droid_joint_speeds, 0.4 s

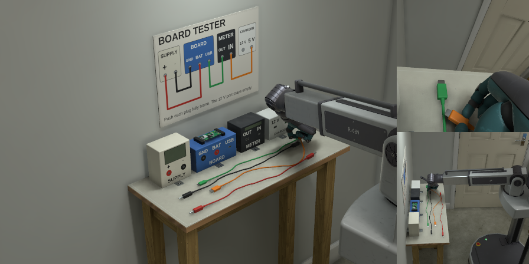R joints 18 78 177 -36 -76 122, 666 -317 14, 29 -9 -95, -57 -81 -10, 0, tips 18 36 104, 19 59 104, 7 33 76, -8 29 69, -17 30 61. Torso joints 699. Base. Camera -550 1185 1041, 67 -58 -46, -67 -74 -4

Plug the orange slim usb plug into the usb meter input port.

[-0.02, -0.04, -0.075, -0.01, 0.51, -0.48, 1.00, 0.003, 0.004, -0.002, -0.002, -0.001, -0.002, 0.000, 0.001, -0.004, 0.003, 0.000, -0.006, 0.001, 0.000, -0.005, 0.000, 0.000, 0.000, 0.000]
